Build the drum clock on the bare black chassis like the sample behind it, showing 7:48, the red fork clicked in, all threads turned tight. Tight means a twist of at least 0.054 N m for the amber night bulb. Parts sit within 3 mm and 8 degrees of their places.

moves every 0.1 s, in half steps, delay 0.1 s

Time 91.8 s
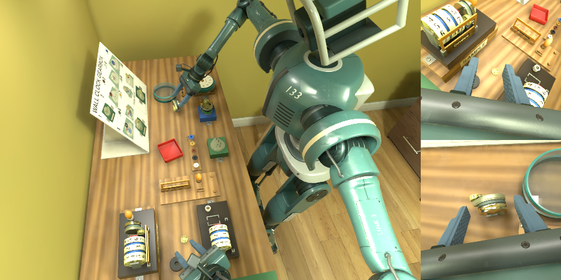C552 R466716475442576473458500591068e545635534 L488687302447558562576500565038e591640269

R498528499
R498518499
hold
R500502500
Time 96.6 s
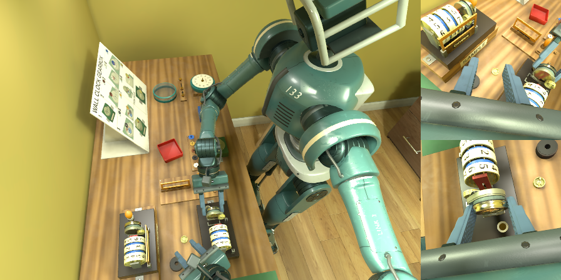C552 R507709338511577437402500483048e509684445 L488687302447558562576500565038e591640269

hold
hold
hold
R500502497501498498500
R502506494
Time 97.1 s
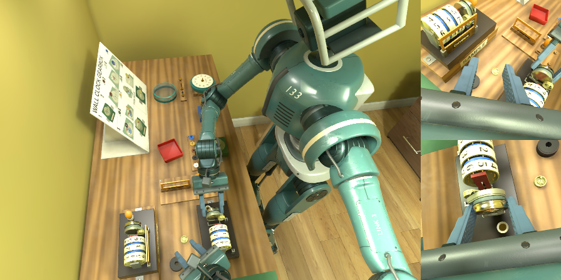C552 R507710338511577437401500483048e509684445 L488687302447558562576500565038e591640269

R503510492500498497500
R502514494
R501514496
R501510498
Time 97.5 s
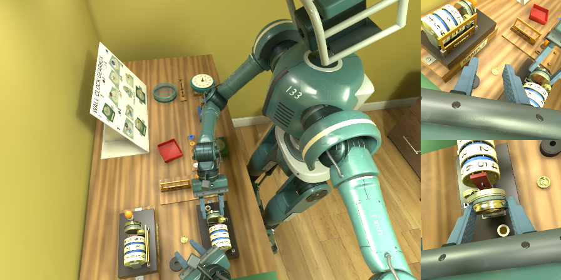C552 R507712337513577437402501482048e510684444 L488687302447558562576500565038e591640269

R500508500
R502510501
L500500500
hold
